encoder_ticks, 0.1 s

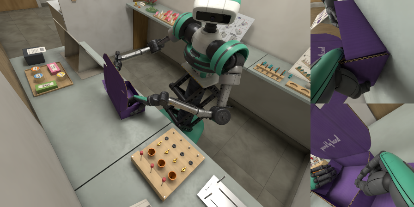R joints 35 36 -28 76 114 -52 4, 569 -118 876, -20 94 -28, 98 19 -7, 0, tips 19 40 124, 17 53 124, 6 44 73, -10 41 65, -21 39 59. L joints 25 33 -30 109 38 -43 -66, 575 106 853, 80 10 -60, -12 99 0, 26, tips 16 -27 123, 21 -69 125, 4 -68 125, -12 -66 122, -27 -68 110. Torso joints 237. Base. Camera 779 672 1574, -37 -57 -73, -89 45 11
2447,2457,1727,2913,3343,1459,2096,0,19,40,124,17,53,124,6,44,73,-10,41,65,-21,39,59,2327,2424,1708,3289,2481,1554,1298,26,16,-27,123,21,-69,125,4,-68,125,-12,-66,122,-27,-68,110,237,0,0,2048

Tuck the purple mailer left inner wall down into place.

2447,2451,1724,2901,3343,1455,2091,0,15,38,124,16,56,125,6,43,72,-10,41,64,-21,40,59,2330,2421,1704,3276,2482,1564,1291,28,14,-26,124,21,-69,125,4,-69,125,-12,-64,122,-27,-66,110,237,0,0,2048
